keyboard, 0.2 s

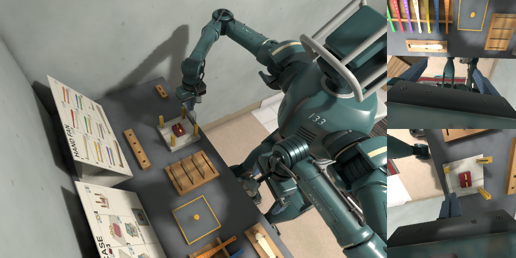R 19 833 720, 0 100 -1, -87 0 -50, 2. L 231 698 302, 0 100 0, -32 0 95, 110. Base. Camera 1768, 3 81 59, 100 -4 0

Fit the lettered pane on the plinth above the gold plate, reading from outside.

R> f16 x2
